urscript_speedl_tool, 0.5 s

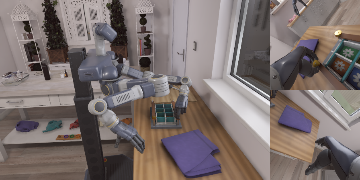R -56 553 649, 0 100 0, 99 0 -14, 96, tips 15 -12 123, 21 106 124, 4 106 125, -13 107 122, -28 104 102. L 255 661 1058, -2 100 -4, 46 4 89, 19, tips 14 -29 124, 24 -63 125, 5 -64 125, -10 -43 56, -22 -42 51. Base. Camera 755, -2 40 92, 100 5 0

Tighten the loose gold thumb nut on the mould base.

speedl(in_tool([0.000, 0.000, 0.000, 0.00, 0.00, 0.00]), a=5) # right
rq_move(0) # right
set_thumb([0.000, 0.000, 0.000]) # right
set_index([0.000, 0.000, 0.000]) # right
set_middle([0.000, 0.000, 0.000]) # right
set_ring([0.000, 0.000, 0.000]) # right
set_little([0.000, 0.000, 0.000]) # right
speedl(in_tool([0.002, -0.002, 0.000, 0.01, -0.06, -1.44]), a=5) # left
rq_move(176) # left
set_thumb([0.000, 0.018, 0.001]) # left
set_index([0.002, -0.015, 0.001]) # left
set_middle([-0.001, -0.012, 0.000]) # left
set_ring([0.000, 0.000, 0.000]) # left
set_little([0.000, 0.000, 0.000]) # left
set_base([0.000, 0.000, 0.000])
